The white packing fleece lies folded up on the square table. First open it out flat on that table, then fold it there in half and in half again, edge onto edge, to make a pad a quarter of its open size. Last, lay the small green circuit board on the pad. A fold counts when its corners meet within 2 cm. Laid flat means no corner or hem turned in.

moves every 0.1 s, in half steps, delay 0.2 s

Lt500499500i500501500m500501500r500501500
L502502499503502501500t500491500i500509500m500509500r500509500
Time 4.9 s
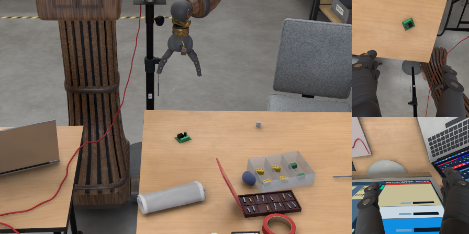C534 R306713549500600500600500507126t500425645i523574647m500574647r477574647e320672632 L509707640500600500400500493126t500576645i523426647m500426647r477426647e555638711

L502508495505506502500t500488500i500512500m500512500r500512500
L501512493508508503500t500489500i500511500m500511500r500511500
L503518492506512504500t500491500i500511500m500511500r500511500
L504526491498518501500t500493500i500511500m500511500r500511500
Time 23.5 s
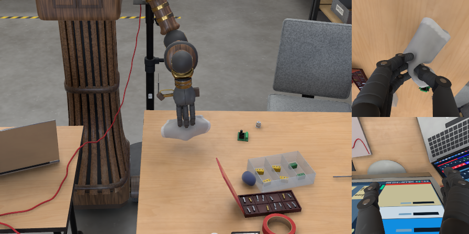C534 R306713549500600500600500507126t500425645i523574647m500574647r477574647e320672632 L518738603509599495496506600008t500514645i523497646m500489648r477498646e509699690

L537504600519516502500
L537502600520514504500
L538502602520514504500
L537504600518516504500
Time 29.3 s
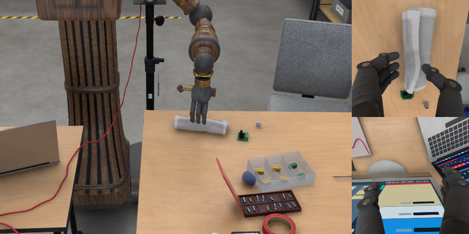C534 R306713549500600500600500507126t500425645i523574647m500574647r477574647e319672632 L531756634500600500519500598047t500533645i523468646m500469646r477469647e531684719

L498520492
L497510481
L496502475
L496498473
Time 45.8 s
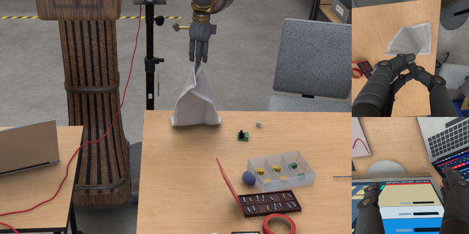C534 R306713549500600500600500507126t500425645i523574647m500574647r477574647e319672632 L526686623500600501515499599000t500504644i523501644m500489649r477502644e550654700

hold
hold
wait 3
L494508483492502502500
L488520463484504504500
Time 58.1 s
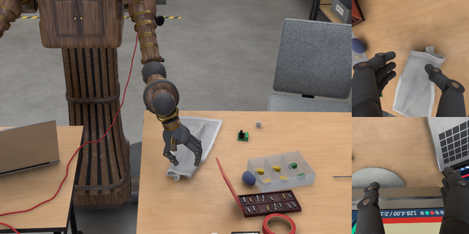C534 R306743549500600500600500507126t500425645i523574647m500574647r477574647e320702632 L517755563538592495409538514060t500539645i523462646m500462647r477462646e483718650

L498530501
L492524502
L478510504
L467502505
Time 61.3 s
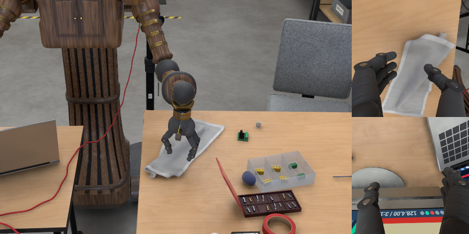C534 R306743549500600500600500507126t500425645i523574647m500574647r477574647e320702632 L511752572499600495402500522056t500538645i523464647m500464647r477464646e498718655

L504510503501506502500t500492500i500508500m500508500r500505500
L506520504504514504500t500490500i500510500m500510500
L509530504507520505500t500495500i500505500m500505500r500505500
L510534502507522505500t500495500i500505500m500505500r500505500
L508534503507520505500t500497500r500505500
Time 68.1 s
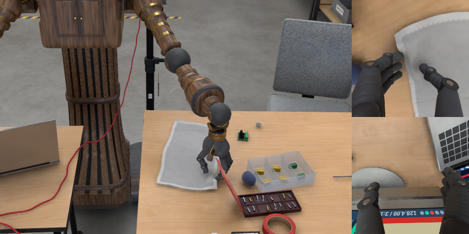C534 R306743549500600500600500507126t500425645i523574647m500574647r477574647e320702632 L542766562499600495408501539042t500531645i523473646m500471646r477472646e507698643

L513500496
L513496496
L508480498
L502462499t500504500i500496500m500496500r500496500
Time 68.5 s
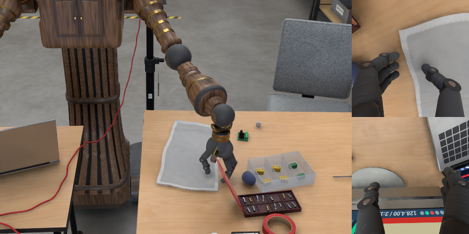C534 R306743549500600500600500507126t500425645i523574647m500574647r477574647e320702632 L544765561499600495408501539046t500533645i523469647m500469647r477469646e508693640

L492454502500502500500t500505500i500495500m500495500r500495500
L479452504500506500500r500495500
L456458506500512500500
L435468508500520500500
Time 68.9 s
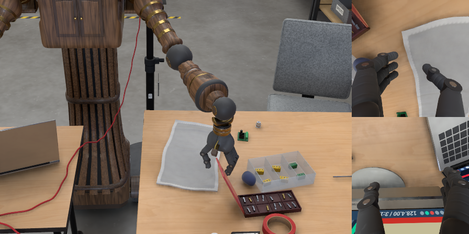C534 R306743549500600500600500507126t500425645i523574647m500574647r477574647e320702632 L543756561499600495409501541053t500536645i523466647m500465647r477466646e509696642

L424476509499522498500
L426478508499522498500
L441482507502518499500
L458486505503514501500
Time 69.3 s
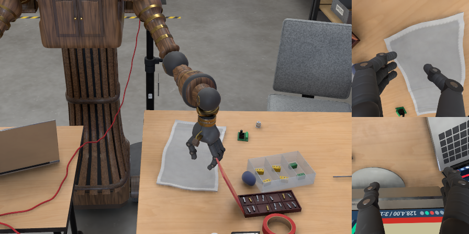C534 R306743549500600500600500507126t500425645i523574647m500574647r477574647e320702632 L528750563500600494416503554055t500537645i523465647m500464647r477464646e504706647

L479494504
L494498501
hold
hold
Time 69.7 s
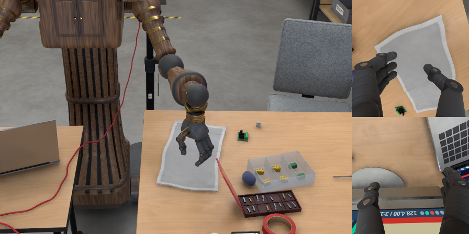C534 R306743549500600500600500507126t500425645i523574647m500574647r477574647e320702632 L522748563499600495420502559055t500537645i523465647m500464647r477464646e501708647

hold
L502504521500508500500t500496500i500504500m500504500r500504500
L504510545500516500500t500495500i500505500m500505500r500505500
L509516567502522499500t500495500i500505500m500505500
L512518581502528499500t500495500i500505500m500505500r500505500
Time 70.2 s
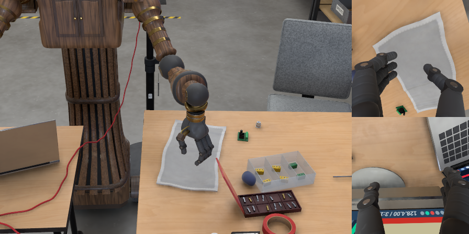C534 R306744549500600500600500507126t500425645i523574647m500574647r477574647e320702632 L522750568499600496423502564051t500535645i523467647m500467647r477467646e503711652

L510522591502532499500t500498500i500501500m500501500r500501500
L510522596504532498500t500494499i500503500m500503500r500503500
L511522597504532498500t500498499i500501500m500501500r500501500
L510522596504532500500t500494499i500503500m500503500r500503500
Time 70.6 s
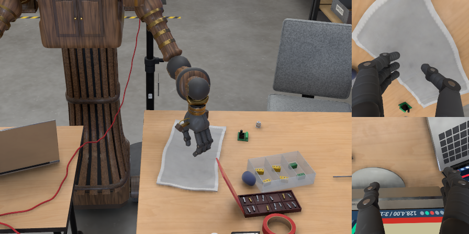C534 R306743549500600500600500507126t500425645i523574647m500574647r477574647e320702632 L524754587500600497440502580043t500531645i523470647m500470647r477470646e512720670

L510522591504532500500t500500501i500501500m500501500r500501500
L510522582503528501500t500501500
L507520564503520501500
L506518544503514501500t500501500
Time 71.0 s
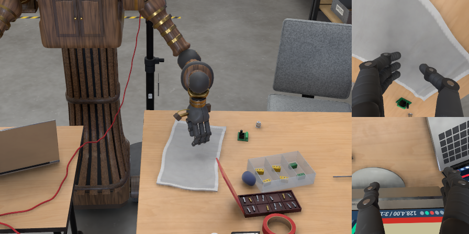C534 R306743549500600500600500507126t500425645i523574647m500574647r477574647e320702632 L527759607500600499460501592039t500529645i523472647m500472647r477472646e523720691

L504522527
L502526517501502502500
L502526513
L502524513
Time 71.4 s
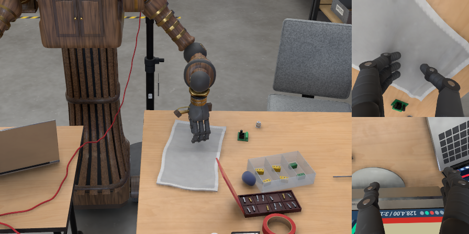C534 R306743549500600500600500507126t500425645i523574647m500574647r477574647e320702632 L527764614499600500466500594040t500530645i523472647m500472647r477472646e527718699

L502514521
L505504533
L506504539
L507500537
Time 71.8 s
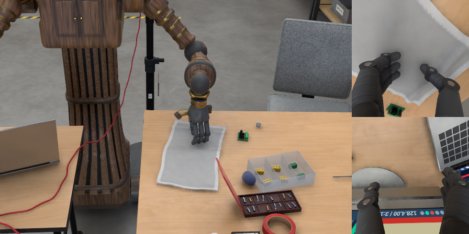C534 R306743549500600500600500507126t500425645i523574647m500574647r477574647e320702632 L528767619499600500466500594040t500529645i523472647m500472647r477472646e529717704

L504482522502500499500
L501462506
L496452487500504500500t500496500i500502500m500502500r500502500
L490454467498508501500t500493498i500504499m500504499r500503499
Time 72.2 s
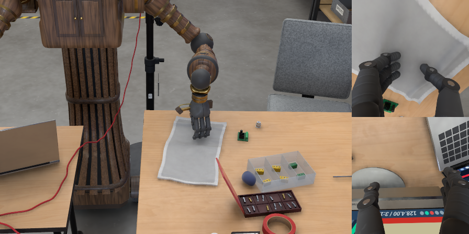C534 R306743549500600500600500507126t500425645i523574647m500574647r477574647e320702632 L529763623500600500466500594040t500529645i523472647m500472647r477472646e535711709

L484468441498514501500t500498500i500501500m500501500r500501500
L479484419498520501500t500502500
L474492408496522500500
L473494406495522498500
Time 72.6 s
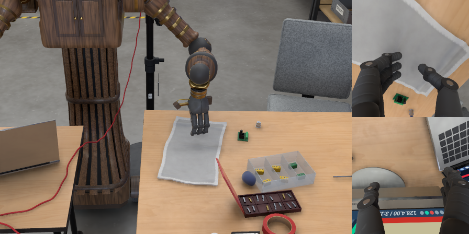C534 R306743549500600500600500507126t500425645i523574647m500574647r477574647e320702632 L526756611499600499476501597035t500526644i523474646m500474646r477473646e527717695

L473494406495522498500i500499500
L473492406496522500500
L475494405495522498500
L475494405495522498500
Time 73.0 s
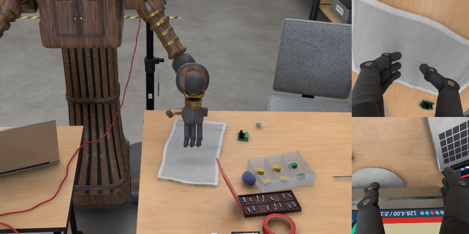C534 R306743549500600500600500507126t500425645i523574647m500574647r477574647e320702632 L520755590498600496493504600037t500528645i523473647m500473647r477473646e511722674

L476494411495522498500
L479494421495520498500
L482494437495516498500
L488496454496510500500
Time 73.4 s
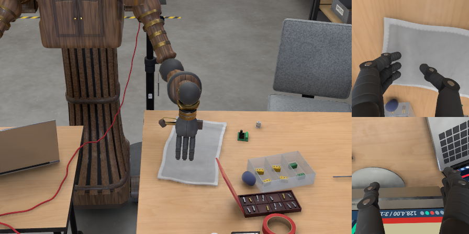C534 R306743549500600500600500507126t500425645i523574647m500574647r477574647e320702632 L515754571498600493510507599038t500529645i523473647m500473647r477473646e500717656

L493498477497504499500
L499498494
hold
hold
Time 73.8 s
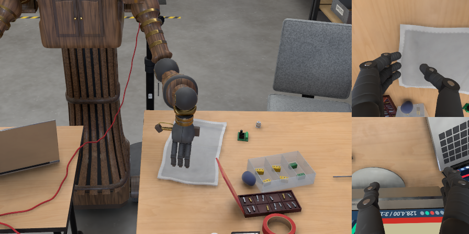C534 R306743549500600500600500507126t500425645i523574647m500574647r477574647e320702632 L513753564498600492515508599038t500529645i523473647m500473647r477473646e497714651

hold
hold
L507514487508502498500t500499500i500501500m500501500
L516526474514502497500t500496500i500502500m500502500r500502500
L516528470517502498500t500499500i500501500m500501500r500500501
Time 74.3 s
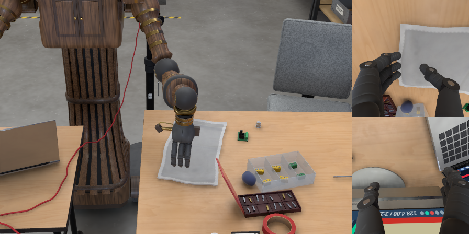C534 R306743549500600500600500507126t500425645i523574647m500574647r477574647e320702632 L513754564499600492515508599038t500529645i523473647m500473647r477473646e496713649

L514526475514502497500t500496500i500503500m500503500r500502500
L512524479512500496500t500499500i500502500m500502500r500503500
L509524482510500497500t500497500r500502500
L506526486506500499500t500500501
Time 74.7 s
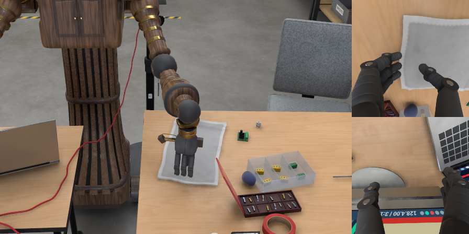C534 R306743549500600500600500507126t500425645i523574647m500574647r477574647e320702632 L517760558500600504516496599033t500526644i523475647m500475647r477474647e494700637

L503528492r500501500
L500528496t500501500
L499520498
hold
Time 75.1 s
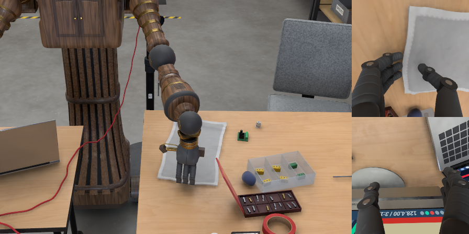C534 R306743549500600500600500507126t500425645i523574647m500574647r477574647e320702632 L518766556501600509516491598031t500525645i523476646m500476646r477476647e493688630

hold
Lt500498500i500502500m500501500r500501500
Lt500496500i500504500m500504500r500504500
hold
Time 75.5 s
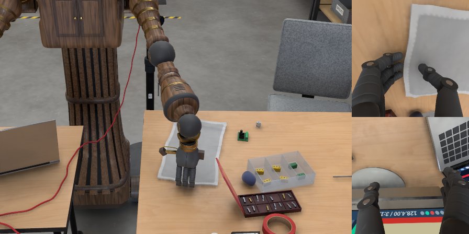C534 R306743549500600500600500507126t500425645i523574647m500574647r477574647e320702632 L518767555501600508516492598030t500526645i523477646m500478646r477478646e493687630

Lt500495500i500504500m500504500
Lt500495500i500504500m500504500r500504500
hold
Lt500495500i500504501m500504501r500504501
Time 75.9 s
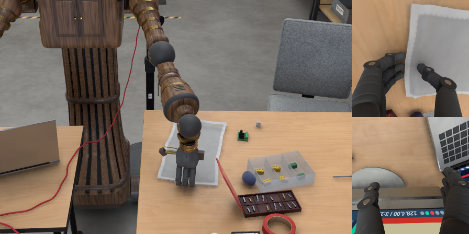C534 R306743549500600500600500507126t500425645i523574647m500574647r477574647e320702632 L518767555501600508516492598023t500522645i523481646m500481646r477481646e493687630

Lt500495500i500504501m500504501r500503501
Lt500495500i500504500m500504500r500504500
Lt500495500i500505500m500505500r500505500
Lt500495500i500505500m500505500r500505500
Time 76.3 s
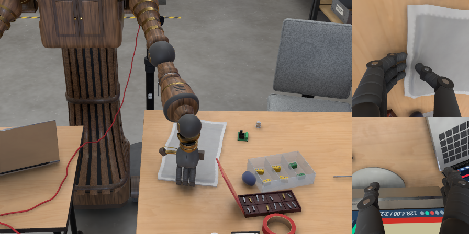C534 R306743549500600500600500507126t500425645i523574647m500574647r477574647e320702632 L518767555501600508516492598015t500517645i523485647m500485647r477484647e493687630

Lt500495500i500505500m500505500r500505500
Lt500494500i500505500m500505500r500505500
Lt500494500i500505500m500506500r500505500
Lt500499500i500505500m500506500r500505500
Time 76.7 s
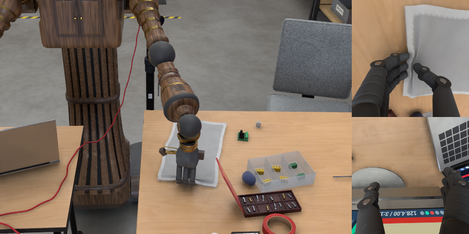C534 R306743549500600500600500507126t500425645i523574647m500574647r477574647e320702632 L518767555501600508516492598007t500514645i523490647m500489647r477490647e493687629

Li500506500m500507499r500505500
Li500506500m500508499r500506500
Lt500499499i500505500m500509499r500506500
Lt500493498i500502499m500505498r500502499
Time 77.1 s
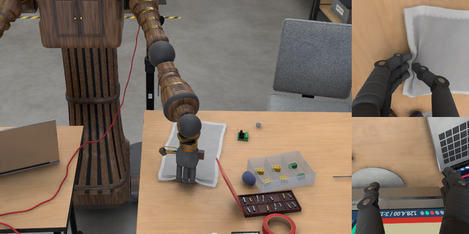C534 R306743549500600500600500507126t500425645i523574647m500574647r477574647e320702632 L518767555501600508516492598004t500513646i523496647m500492648r477495647e493686629

Lt500488496i500503498m500507497r500503498
Lt500484494i500505497m500509495r500504497
Li500504498
hold
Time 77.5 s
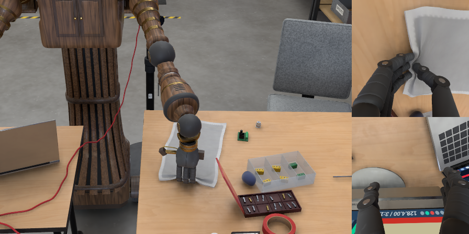C534 R306743549500600500600500507126t500425645i523574647m500574647r477574647e320702632 L518767555501600508516492598002t500512646i523499646m500492648r477499646e493687629

hold
L502504504498500501500
L501500506494500501500
L503496510490500503500
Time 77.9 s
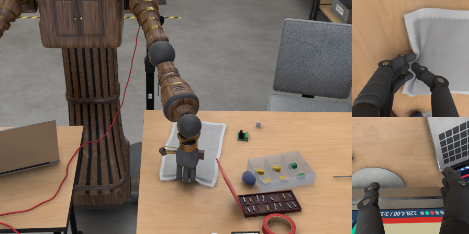C534 R306743549500600500600500507126t500425645i523574647m500574647r477574647e320702632 L518767555501600508516492598002t500511645i523502645m500491648r477501645e493689631

L501492511490500503500
L502484513486500503500
L504478516478500504500
L504472522475500504500
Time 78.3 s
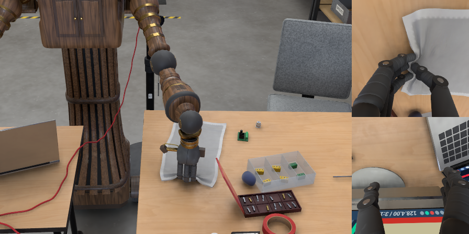C534 R306743549500600500600500507126t500425645i523574647m500574647r477574647e320702632 L518766556500600500516500599002t500510645i523502645m500490648r477501645e495703640

L506464530473500504500
L506458535473500504500
L504460536478500504500
L504468530484500504500
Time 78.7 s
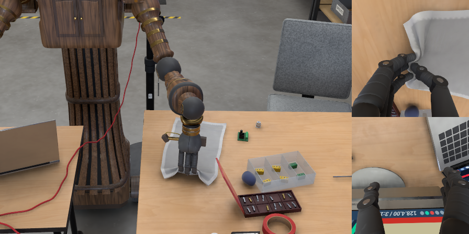C534 R306743549500600500600500507126t500425645i523574647m500574647r477574647e320702632 L519759561497598481516519597002t500509645i523502645m500490649r477501645e502717657

L503484514
hold
hold
hold
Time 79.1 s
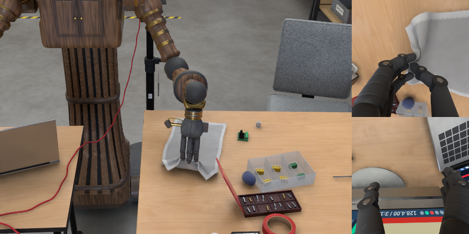C534 R306743549500600500600500507126t500425645i523574647m500574647r477574647e320702632 L520753566495596471515529594002t500509645i523502645m500490649r477502644e507719664

hold
L502488513492500502500
L505474524484500504500
L508462534479500504500
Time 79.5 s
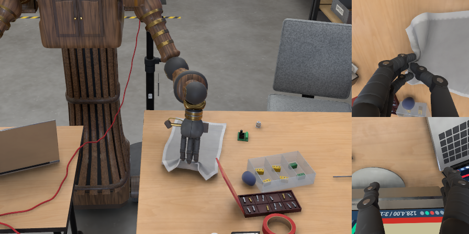C534 R306743549500600500600500507126t500425645i523574647m500574647r477574647e320702632 L520753566495596471515529594002t500509645i523502645m500490649r477502644e508720666

L509450540478500504500
L508442543479500504500
L506440544486500503500
L505440547
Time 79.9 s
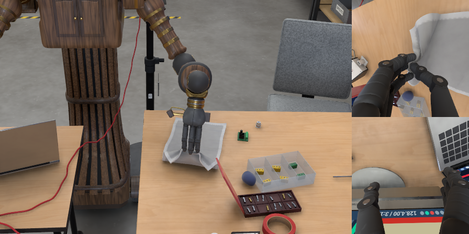C534 R306743549500600500600500507126t500425645i523574647m500574647r477574647e320702632 L521744573493590456514544589002t500509645i523502645m500489649r477502644e521719682

L508444552503502501500
L512456559513502500500
L512472565523500497500
L513488567529500495500
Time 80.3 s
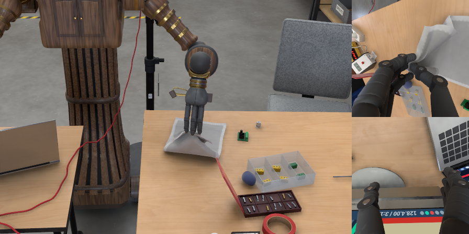C534 R306743549500600500600500507126t500425645i523574647m500574647r477574647e320702632 L523731584492589454514546587002t500508645i523502645m500489649r477502644e534709691

L513502567530500496500
L512512565530500496500
L512518561527500496500
L511522557525500496500
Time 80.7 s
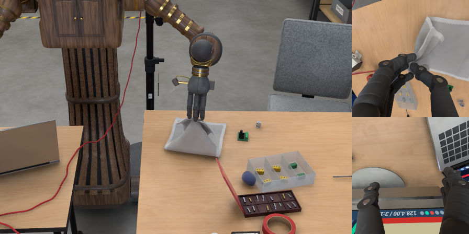C534 R306743549500600500600500507126t500425645i523574647m500574647r477574647e320702632 L526730599495596473515527595001t500508645i523502645m500489649r477502644e540703695

L510524555523500497500
L508522547521500496500
L507518537516500496500
L504510521
